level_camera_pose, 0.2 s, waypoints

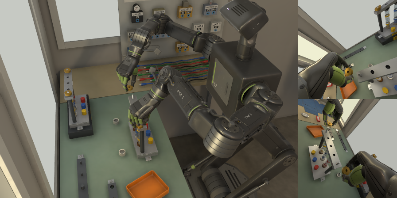R -88 746 1015, -3 100 -3, -57 -4 -82, 13, tips 15 28 124, 15 66 125, 6 45 62, -10 43 56, -22 41 51. L -38 741 774, -4 100 -2, 91 5 41, 13, tips 16 -27 124, 16 -66 125, 6 -45 63, -10 -43 56, -22 -42 51. Base. Camera 959, 0 63 78, 100 0 0
R478686504497600497443496418013t500500500i500500500m500500500r500500500l500500500 L490685443496600498591505541013t500500500i500500500m500500500r500500500l500500500 B500500500

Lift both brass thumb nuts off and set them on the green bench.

R476695510497600497434496425000t501513496i502485496l501499501 L488692437496600499596505527000t501485496i501516495
